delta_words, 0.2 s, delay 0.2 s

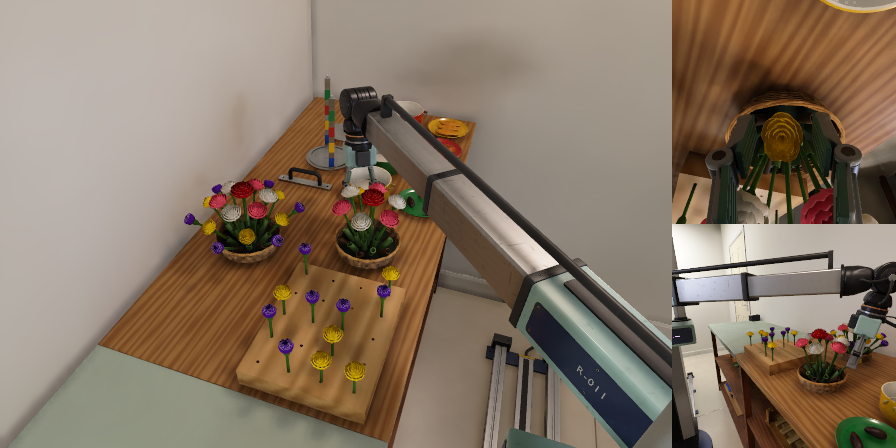R 66 719 982, 5 97 -25, 98 0 18, 46. Camera 773, 1 64 77, 100 -1 0

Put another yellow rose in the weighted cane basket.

R left 1 up 10 away 6 close 1
